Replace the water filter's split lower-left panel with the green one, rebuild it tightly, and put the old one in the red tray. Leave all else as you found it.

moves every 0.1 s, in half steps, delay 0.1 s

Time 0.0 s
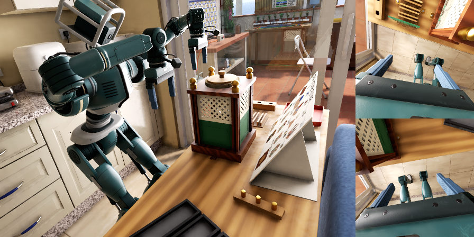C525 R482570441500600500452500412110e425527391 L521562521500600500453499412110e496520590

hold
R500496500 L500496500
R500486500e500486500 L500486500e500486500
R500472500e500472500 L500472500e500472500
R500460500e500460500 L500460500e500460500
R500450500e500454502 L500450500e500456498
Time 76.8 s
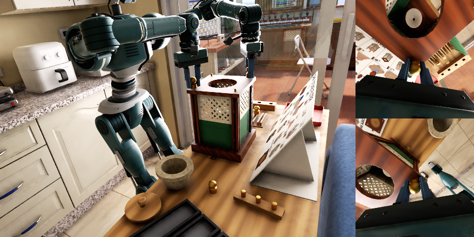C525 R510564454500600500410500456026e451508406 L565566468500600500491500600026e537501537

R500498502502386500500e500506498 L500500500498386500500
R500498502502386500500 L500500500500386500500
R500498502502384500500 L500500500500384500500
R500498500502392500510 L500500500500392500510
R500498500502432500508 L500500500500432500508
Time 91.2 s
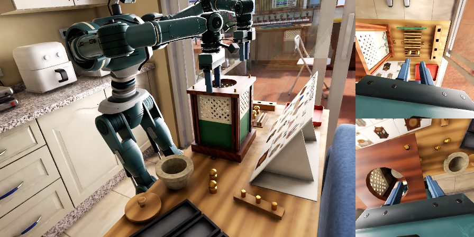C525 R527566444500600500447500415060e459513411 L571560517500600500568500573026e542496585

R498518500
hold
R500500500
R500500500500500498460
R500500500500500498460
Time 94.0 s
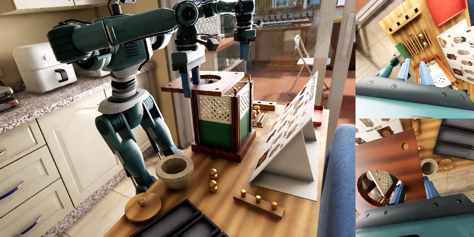C525 R506556410500600500447500415044e433509398 L571560517500600500519500402026e543501586

R446500415 L474502463501522504500
R448500419 L463502449502526508500
R463498438 L459502439502532508500
R475498460 L458502437502534508500e503494438
R488496484 L456502438502534510500
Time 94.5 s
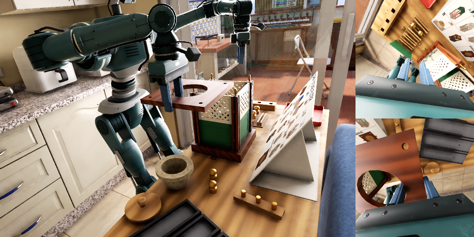C525 R493556390500600500447500415044e419512394 L564561504495600502493501400026e545502576

R497498496 L456500436502534510500
L456502436502534508500
L456502438502534508500
R500498500502500498500 L459502439502532508500
L461502443500530508500
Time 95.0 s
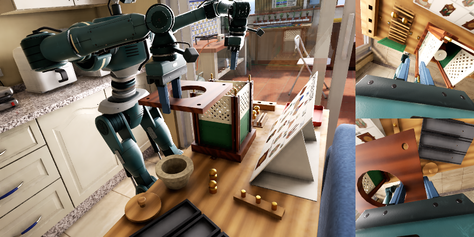C525 R493556389500600499447499415044e418512394 L552561487488599507462502408026e544502559

L471502457501524506500
R500498502502500500500 L480500473501516504500
L489500488
hold
hold
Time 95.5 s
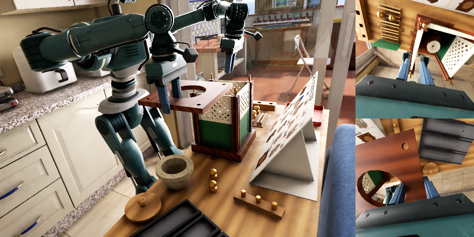C525 R493556389500600500447500415044e418512394 L547561479485598509448500414026e542504547

hold
L500514502500500500496
L500530502
L500548500e502516502
L500558500
L500552500
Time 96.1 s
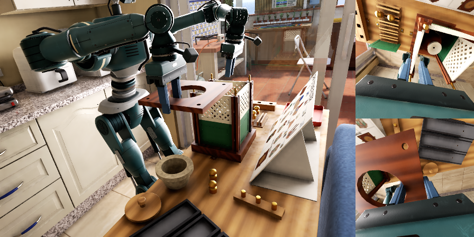C525 R493556389500600500447500415044e418512394 L547567479485598509448500414022e543506547

L500540500498500500500
L500520498
L500508500
L500500500
L500500500500500500478
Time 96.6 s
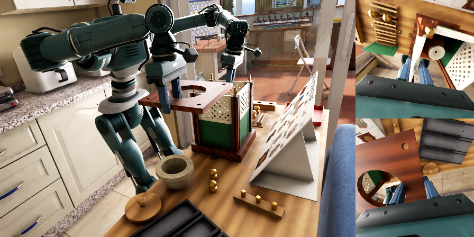C525 R493556389500600500447500415044e418512394 L547576479485598509448500414022e543510547

hold
hold
hold
hold
hold
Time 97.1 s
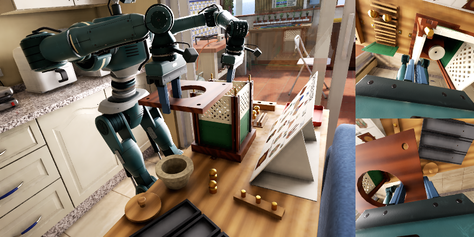C525 R493556389500600500447500415044e418512394 L547576479485598509448500414005e543510547

L498482500
L498462500
L500432502
L500410502
L500396502
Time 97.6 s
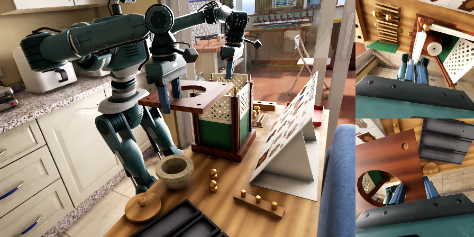C525 R493556389500600500447500415044e418512394 L547566479485598509448499414005e543507548

L498394502e485446497
L501398506502498500500
L507406513502490500500
L518442527500478500500
L527480539500468500500
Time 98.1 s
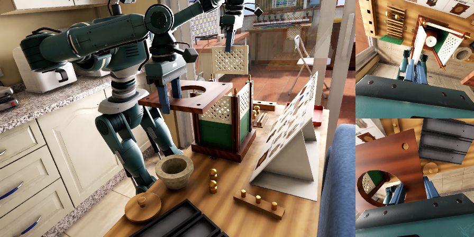C525 R493556389500600500447500415044e418512394 L548540481485598508453500412005e539494548

L530500547500464500500
L530502545500462500500
L530502545500462500500
L530502545500464500500
L528504545500464500500
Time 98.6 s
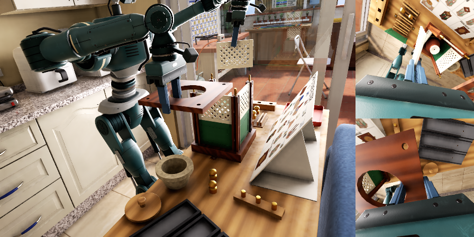C525 R493556389500600500447500415044e418512394 L556539494483598502488500401005e542494563

L527508543500462500500
L525514540500462500500e501500545
L521520534500462500500
L516528529500464500500
L514538526500464500500
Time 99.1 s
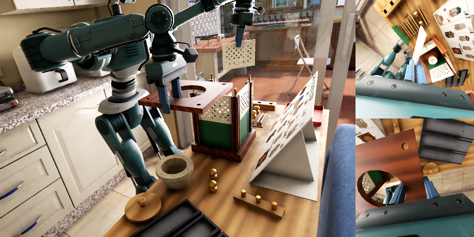C525 R493556389500600500447500415044e418512394 L562543503483598496519500402005e543495573

L511544522500462500500
L506548519500462500500
L506552517500462500500
L506552517500464500500
L506552517500462500500
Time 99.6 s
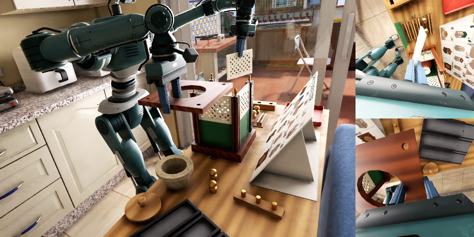C525 R493556389500600500447500415044e418512394 L564556509485598491551500414005e543500582

L506552517500462500500
L506552517500464500500e499512523
L506554517500464500500
L507560515500464500500
L507572515500466500500
